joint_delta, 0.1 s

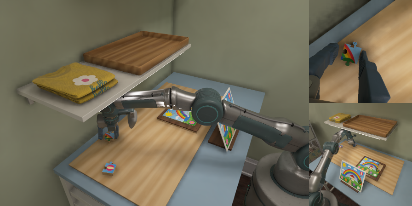R joints -34 64 34 -17 77 -104, 717 384 30, 23 -18 -96, -62 -78 0, 57. Torso joints 18. Base. Camera 45 783 694, 60 -59 -54, -71 -70 -1

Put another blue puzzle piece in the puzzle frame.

R500499503500497500500 B500500500
